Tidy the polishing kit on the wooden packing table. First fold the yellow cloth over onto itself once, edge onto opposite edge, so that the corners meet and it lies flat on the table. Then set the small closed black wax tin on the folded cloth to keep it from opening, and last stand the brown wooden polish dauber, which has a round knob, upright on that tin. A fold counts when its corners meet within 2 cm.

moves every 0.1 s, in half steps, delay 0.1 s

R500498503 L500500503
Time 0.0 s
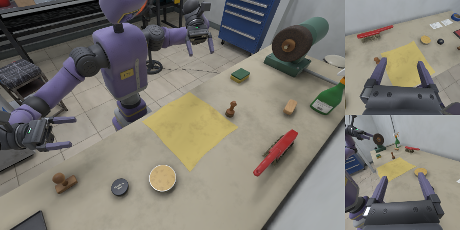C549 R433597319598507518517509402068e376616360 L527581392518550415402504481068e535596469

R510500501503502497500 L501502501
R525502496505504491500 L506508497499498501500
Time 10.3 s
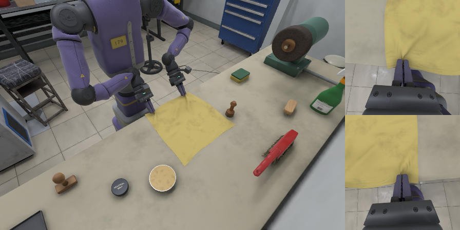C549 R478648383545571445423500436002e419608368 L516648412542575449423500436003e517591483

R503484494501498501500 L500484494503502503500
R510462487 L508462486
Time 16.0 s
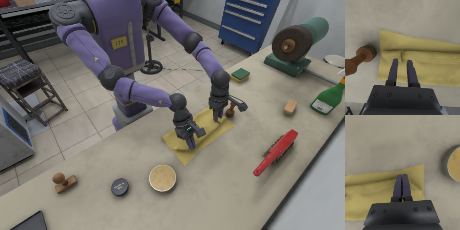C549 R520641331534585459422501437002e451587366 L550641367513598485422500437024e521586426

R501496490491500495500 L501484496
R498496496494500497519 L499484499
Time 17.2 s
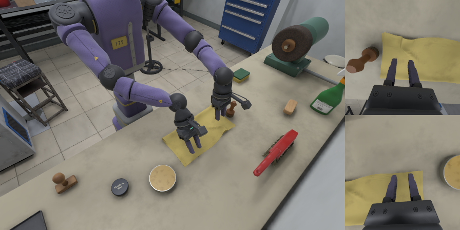C549 R522638328537581455422501437024e451586365 L551637366513598485422500437024e522585425

R460470490499500499508 L502454518483492484512
R434462482497500497500 L501446531478490479500
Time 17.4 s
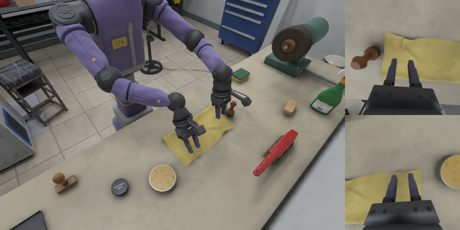C549 R518635327538581454423500437024e446586361 L551633368519596479424501435027e525586432

R416460475497500497519 L503448541477488478519
R406466471497502497500 L504454548478488477500
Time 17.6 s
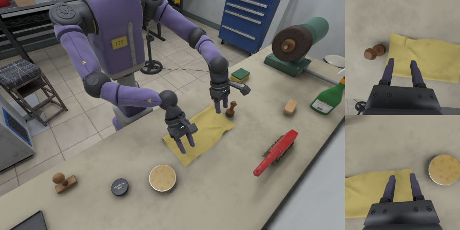C549 R510631324539580453423501437043e435587355 L552627372528592472427501431046e527586441

R402474470497502497511 L506466555478488477503
R400482469494502497500 L512484561477486478500
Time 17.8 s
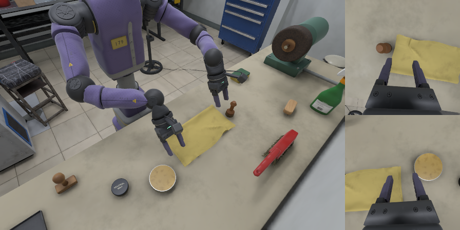C549 R499628321539579452422501437054e425587351 L553623378537586466430502428049e529586450

R400490469494502497511 L516500556477488478500
R401494467 L521516539481492482500
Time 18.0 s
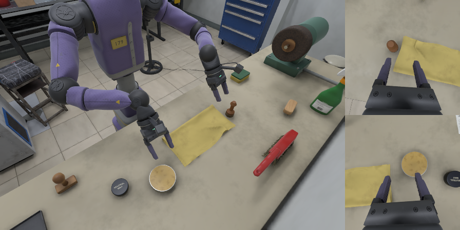C549 R489627318540577450422500438065e414586349 L554623384546579461434501425049e529586459

R401500465497500497503 L520526522487494488500
R403508463496502496500 L513520510494496492500
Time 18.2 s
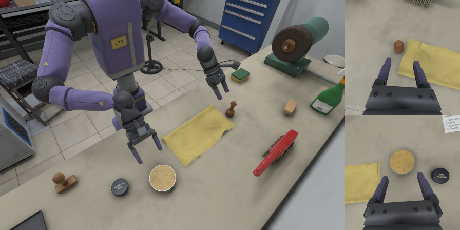C549 R478627314541576449422500438068e404584349 L557626386551575457436500423049e528587463

R406512460
R415518461496502499500
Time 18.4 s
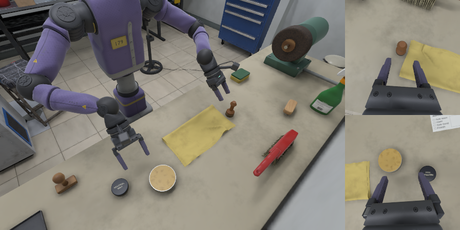C549 R468628309541575448421501438068e395582350 L558627387552574457436501423049e527588463

R428522465
R448524470499500499500
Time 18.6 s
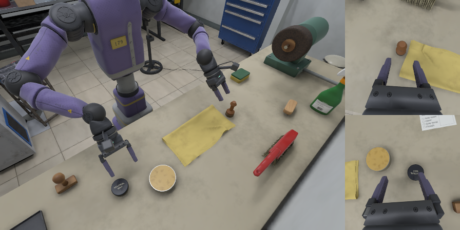C549 R460631305541574447421500439068e390580351 L557627387552574458436501423049e527588463

R468522475499500499500 L499498501
R484514488
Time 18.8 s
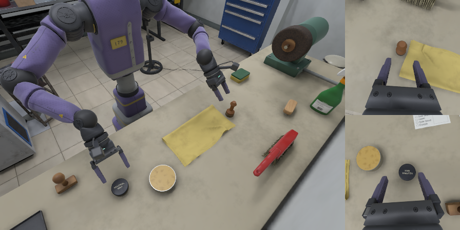C549 R456633302542573447421500439068e389580351 L557627387552574458436501423049e527588463

hold
hold
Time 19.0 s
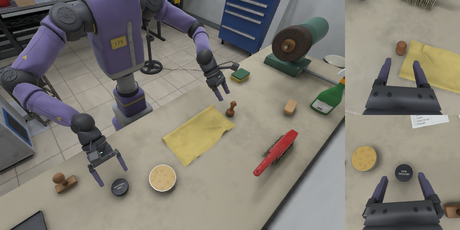C549 R456634301542573447421500439068e389580352 L557627387552574458436501423049e527588463

hold
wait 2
R503498503 L501498501
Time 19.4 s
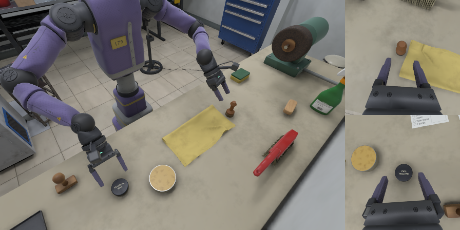C549 R456634301542573446421500439068e389580352 L557627387552574458436501423049e527588463

R506498503 L503500503
hold
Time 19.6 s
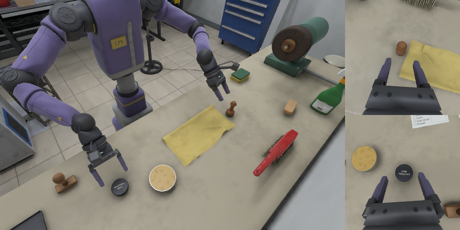C549 R456634301542573446421500439068e389580351 L558627387552574458436501423049e527588463

L500498503
hold
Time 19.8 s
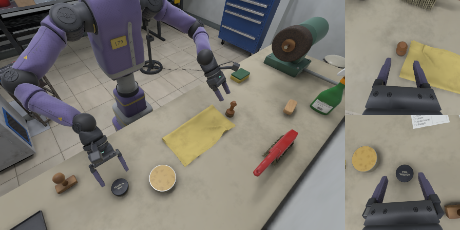C549 R457634301542573446421500439068e389580351 L558627387552574458436501423049e528588463

L499498501
R500506500 L503506497
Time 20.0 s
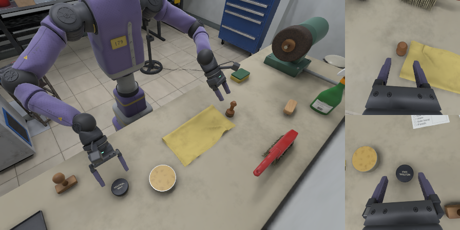C549 R457634301542573446421500439068e389580351 L558627387552574458436501423049e528588463

R501522496 L514520491497498500500
R503536494 L524532487
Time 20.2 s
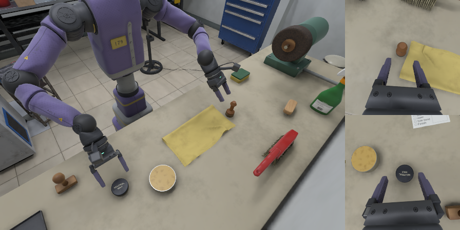C549 R457636301542573446421500439068e390581351 L560629385553574457437500422049e527589461

R505540491500502500500 L526538484
R504538490 L525536482499500499500
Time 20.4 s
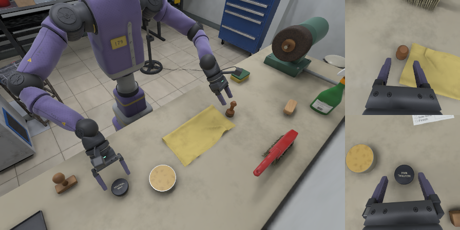C549 R458641299542573446421500439068e393584352 L563634383553574457437500422049e526590459

R503532494 L519530485
R503522497 L515522490
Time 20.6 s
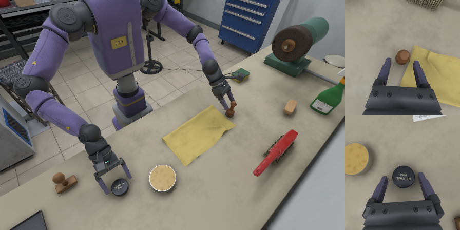C549 R458645298541574446421500439068e395586352 L565637381553573457437500422049e526592456

R503514497 L510516493
R501508499 L506510497
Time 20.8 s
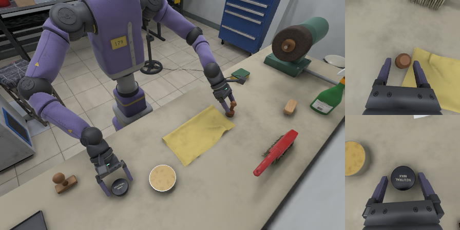C549 R459647298541574446421500439068e397587352 L567640380553573457437500422049e525593454

hold
R499500501
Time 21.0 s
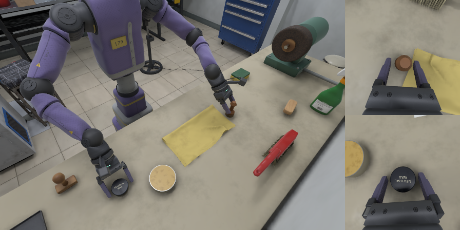C549 R459648297541573446421500439068e397587352 L567640380553573457437500422049e525593453

R499498501499500499478 L497498503500500500460
R499498504 L499498501500500500460
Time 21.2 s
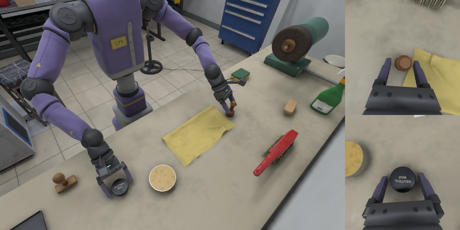C549 R459648297542573446421500439068e397587352 L567640380553573457437500422049e525593453

R499498504 L499498501500500500460
L499498501500500500464
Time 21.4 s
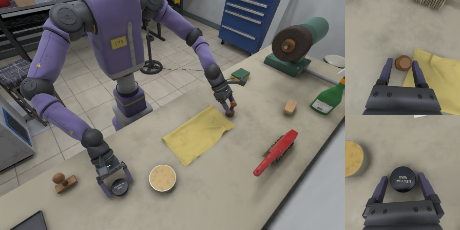C549 R459648297542573446421500439068e397588352 L567640380553573457437500422029e525593453

hold
hold
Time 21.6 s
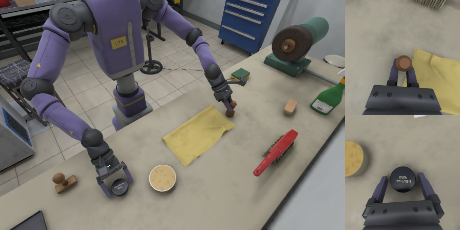C549 R459648297542573446421500439066e397587352 L567640380553573457437500422015e525593453

hold
hold
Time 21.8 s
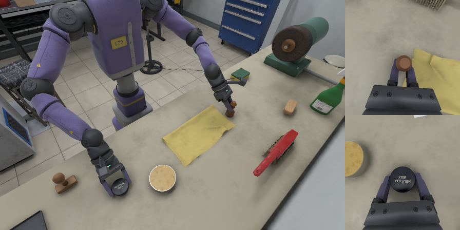C549 R459648297542573446421500439053e397588352 L567640380553573457437500422015e525593453

R500496503
R504482507 L497494503
R512464514500500500490 L497490503
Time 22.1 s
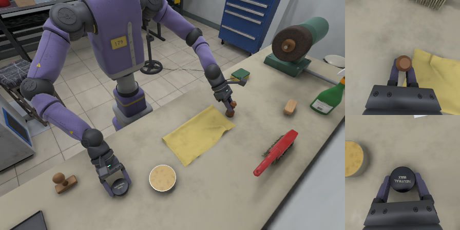C549 R459647297542573446421500439053e397587352 L567640380553573457437500422015e525593453

R532452530500496500500 L499486504
R555450547500490500500 L500484503
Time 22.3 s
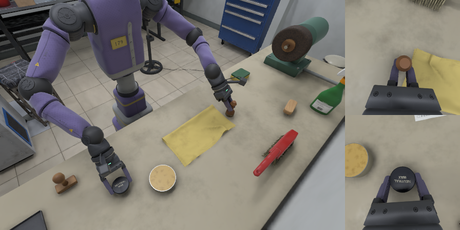C549 R461643299542573446421500439053e396585351 L567639380553573457437500422015e526592454

R572458557500486500500 L499482501
R581468563500482500500 L497480500
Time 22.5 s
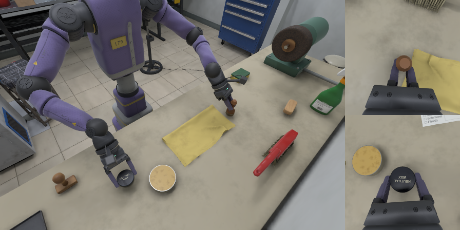C549 R468637305544573448424500436053e398585350 L567637380553573457437500422015e526591454

R584476566500480500500 L499476501499502501500
R582484567500480500500 L497476503
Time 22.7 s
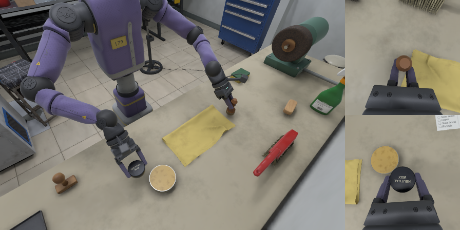C549 R477634311547573451428500430053e403586350 L567635380553573457437500422015e527590454

R582488567500480500500 L494476500499502499500
R582492567501480499500 L494474500
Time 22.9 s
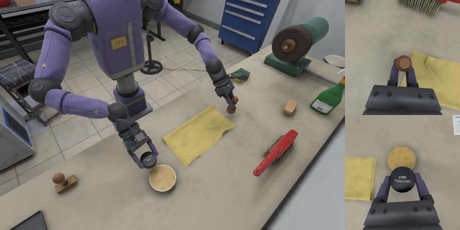C549 R487633319551573455434500425053e409588350 L567633380552573456436499423015e527590455

R581496566501480499500 L494474500500502500500
R581498566499480499500 L494476497
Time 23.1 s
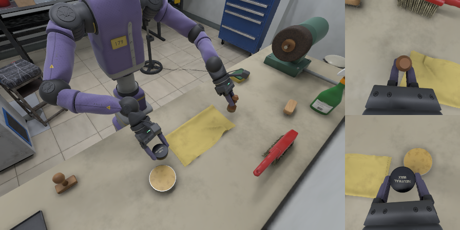C549 R496633326554573459439500420053e416589351 L567630380552573456436499423015e528589455

R580504567499480499500 L493478499500502500500
R580508567501480499500 L491476497
